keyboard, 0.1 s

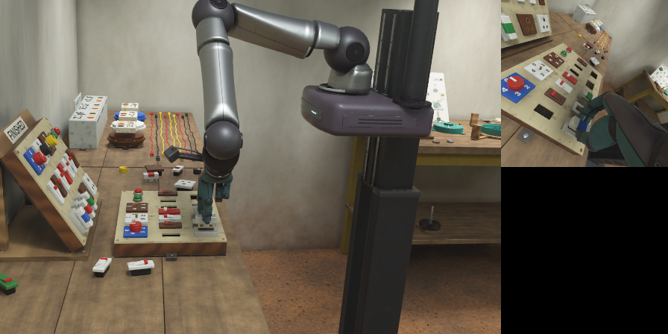R -72 472 1184, 0 100 0, -17 0 99, 15, tips 15 32 124, 24 61 125, 6 62 125, -10 43 56, -22 42 51. Base. Camera 559, 2 28 96, 100 -6 0

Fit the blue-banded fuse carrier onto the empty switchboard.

> f2 x15
